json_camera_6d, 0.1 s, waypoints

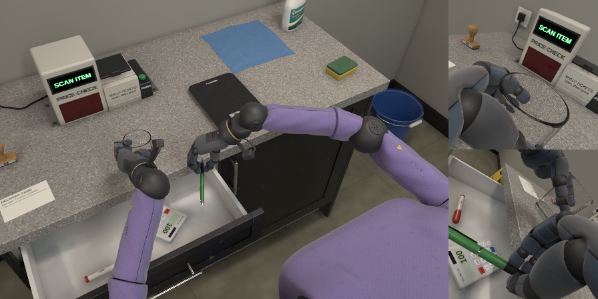R -59 46 1066, -19 69 70, -98 -10 -16, 5, tips 17 28 105, 26 49 107, 7 49 107. L -213 -3 1037, 19 -29 94, 98 12 -16, 55, tips 17 -3 106, 26 -74 107, 7 -74 107. Camera 1790, 1 -67 -75
{"right": {"position": [-0.059, 0.046, 1.066], "rotation": [0.042, 0.713, -0.700, -0.981, -0.102, -0.163], "gripper": 0.005, "thumb": [0.017, 0.028, 0.105], "index": [0.026, 0.049, 0.107], "middle": [0.007, 0.049, 0.107]}, "left": {"position": [-0.213, -0.003, 1.037], "rotation": [0.070, -0.949, -0.306, 0.980, 0.123, -0.157], "gripper": 0.055, "thumb": [0.017, -0.003, 0.106], "index": [0.026, -0.074, 0.107], "middle": [0.007, -0.074, 0.107]}}

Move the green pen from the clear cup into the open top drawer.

{"right": {"position": [-0.068, 0.087, 1.101], "rotation": [-0.041, 0.687, -0.725, -0.994, -0.105, -0.043], "gripper": 0.000, "thumb": [0.018, 0.035, 0.104], "index": [0.026, 0.044, 0.105], "middle": [0.007, 0.046, 0.106]}, "left": {"position": [-0.241, -0.031, 1.064], "rotation": [0.055, -0.925, -0.375, 0.993, 0.092, -0.079], "gripper": 0.040, "thumb": [0.018, -0.028, 0.105], "index": [0.026, -0.051, 0.102], "middle": [0.007, -0.061, 0.105]}}
